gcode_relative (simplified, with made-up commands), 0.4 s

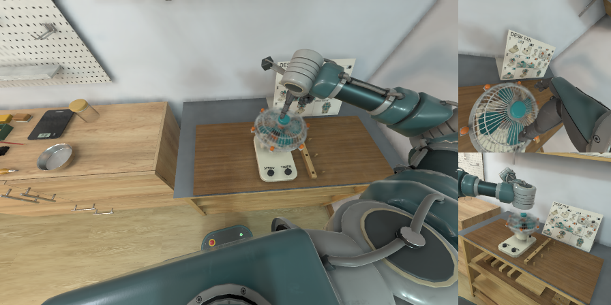R 478 -341 318, 1 -3 -100, 58 -82 3, 96, tips 15 -12 123, 24 106 124, 6 106 125, -10 40 66, -22 39 60. Base. Head -14 60. Camera 118 -21 724, 48 -11 -87, -23 -97 0

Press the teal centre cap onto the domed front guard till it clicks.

G91 G1 X-47.2 Y0.4 Z31.1
